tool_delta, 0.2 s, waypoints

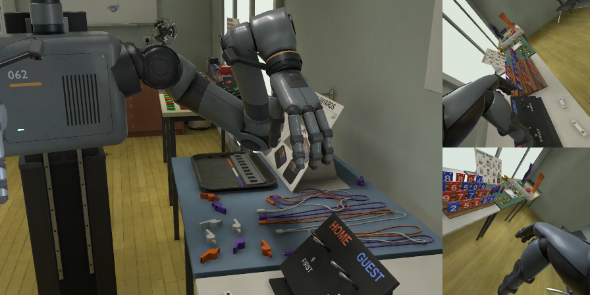R -298 214 560, 0 100 0, 35 0 -94, 96, tips 17 -13 122, 29 106 123, 6 107 125, -18 107 121. L 115 243 757, 0 100 0, -35 0 94, 96, tips 17 13 122, 29 -106 123, 6 -107 125, -18 -107 121. Base. Camera 558, 0 30 95, 100 1 0

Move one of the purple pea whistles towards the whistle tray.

R502499499500500500500 L499500500500500500500 B500500636
